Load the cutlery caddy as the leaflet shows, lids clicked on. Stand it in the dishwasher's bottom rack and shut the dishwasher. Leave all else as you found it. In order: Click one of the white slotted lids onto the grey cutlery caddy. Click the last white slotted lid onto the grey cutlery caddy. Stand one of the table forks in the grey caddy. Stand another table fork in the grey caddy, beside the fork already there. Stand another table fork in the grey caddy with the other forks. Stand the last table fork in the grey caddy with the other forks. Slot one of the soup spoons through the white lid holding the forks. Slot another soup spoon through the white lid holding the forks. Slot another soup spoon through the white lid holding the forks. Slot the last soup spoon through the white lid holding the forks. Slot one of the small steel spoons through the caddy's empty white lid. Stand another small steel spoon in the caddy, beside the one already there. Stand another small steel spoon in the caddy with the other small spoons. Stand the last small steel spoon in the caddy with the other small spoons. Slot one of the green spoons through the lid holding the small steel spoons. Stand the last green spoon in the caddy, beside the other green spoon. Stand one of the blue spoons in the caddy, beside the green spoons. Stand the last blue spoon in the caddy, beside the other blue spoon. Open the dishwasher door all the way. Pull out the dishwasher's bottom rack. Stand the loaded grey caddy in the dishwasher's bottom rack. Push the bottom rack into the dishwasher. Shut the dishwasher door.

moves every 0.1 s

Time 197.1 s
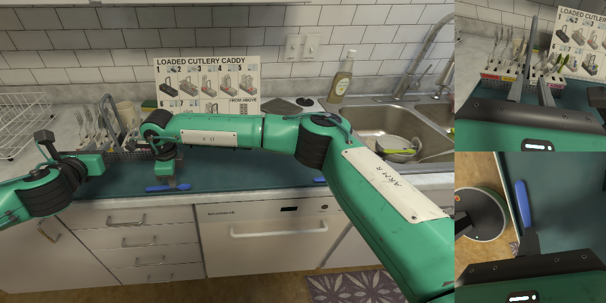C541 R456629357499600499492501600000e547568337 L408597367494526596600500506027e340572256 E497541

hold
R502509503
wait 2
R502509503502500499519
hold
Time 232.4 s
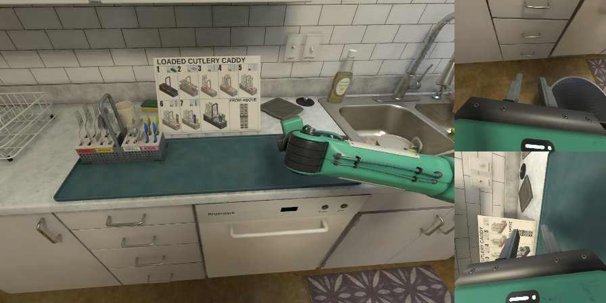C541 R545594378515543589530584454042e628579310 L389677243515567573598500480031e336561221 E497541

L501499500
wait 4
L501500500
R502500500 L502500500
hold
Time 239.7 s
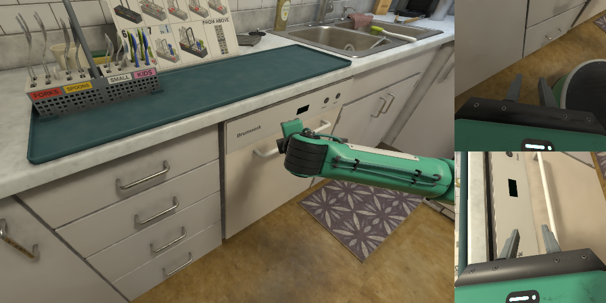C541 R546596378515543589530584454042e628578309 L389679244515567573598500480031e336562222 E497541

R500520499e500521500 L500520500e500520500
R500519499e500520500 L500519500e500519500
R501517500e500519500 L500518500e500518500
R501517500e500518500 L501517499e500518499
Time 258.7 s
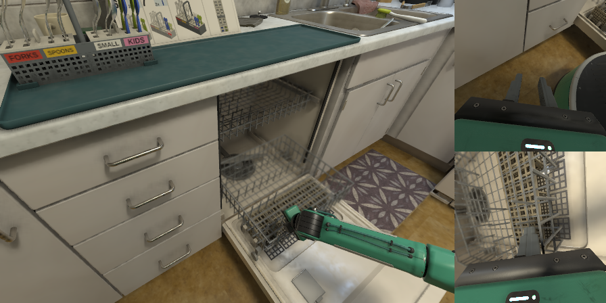C541 R560691360496584554547549427000e632615281 L389677244515567573598500480031e336561222 E497541

R526500460
R524500464499500499500
R520500471499500499500
R516500476
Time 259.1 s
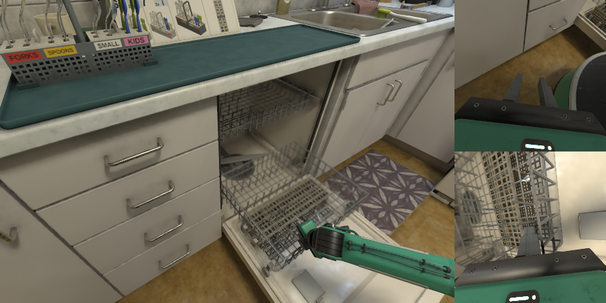C541 R569691346496585553548548426000e641609272 L389677244515567573598500480031e336561222 E497541

R511500483
R507500489
R504499494
hold
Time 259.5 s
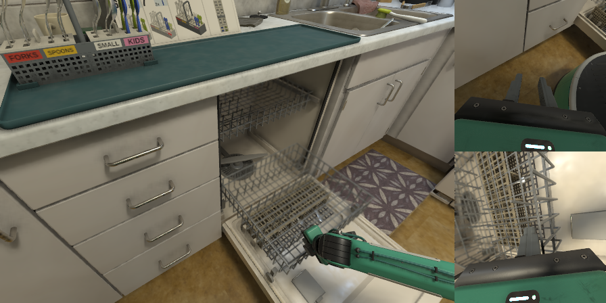C541 R571691343496585553548548426000e644606268 L389677244515567573598500480031e336561221 E497541

R502500498499500499500
hold
hold
R499496502
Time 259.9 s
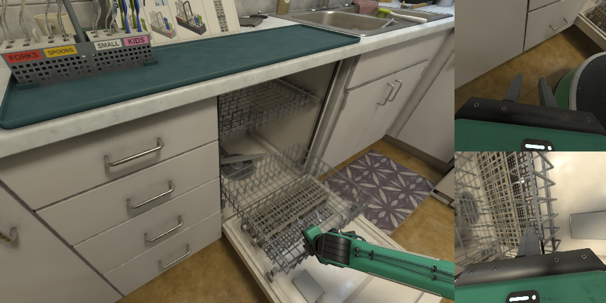C541 R571691343497585552548547426000e644606268 L389677244515567573598500480031e336561221 E497541

R496490506
R495472507501499502500
R496454507502499503500
R498441509503502506500
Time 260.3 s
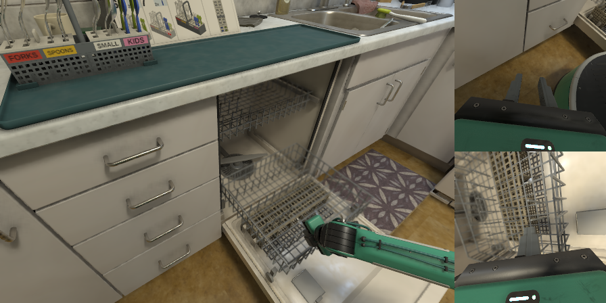C541 R570677346494584553547549427000e646602269 L389677244515567573598500480031e336561222 E497541

R499435512503505510500
R502430517503508515500
R502427523503511519500
R502426526503513521500
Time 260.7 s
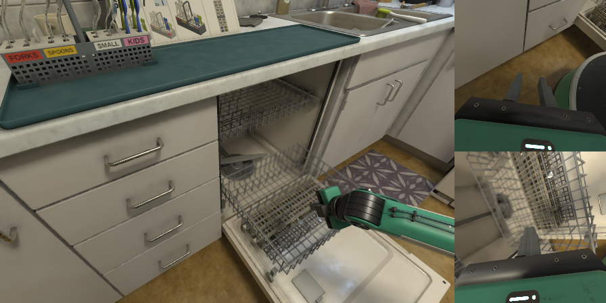C541 R570648354483579558524561424000e652589267 L389677244515567573598500480031e336561222 E497541

R502427526503513521500
R503425527504513521500
R502425526504513521500
R500425525504513521500e501485505
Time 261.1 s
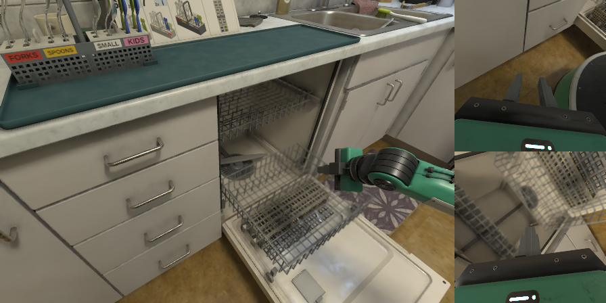C541 R571616365472569567489567426000e654580266 L389677244515567573598500480031e336561222 E497541

R498426522503513520510e499490509
R494426519502513519506e496493516
R490427516502513519511e493500521
R485426513502512518500e488503529
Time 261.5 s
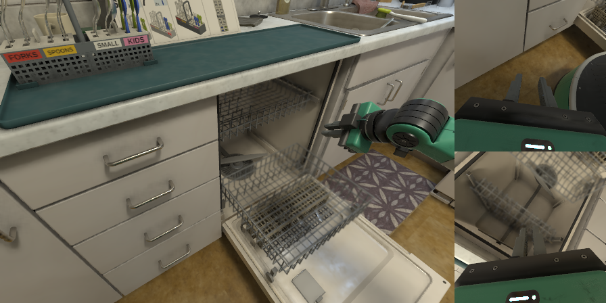C541 R567584373468559574456561434011e653577272 L389677244515567573598500480031e336561221 E497541

R482427510501512517509e484501537
R477428507501512516500
R474427504501512516509
R472427503500511516500
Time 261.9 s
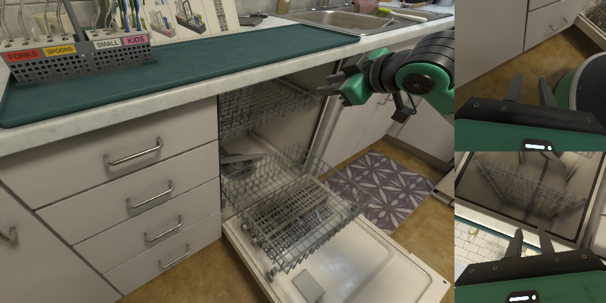C541 R557553376469550581432547444029e644576291 L389677244515567573598500480031e336561221 E497541

R471429502500511515509
R469430502500511515500
R467433502500511515508
R463438503500510514500
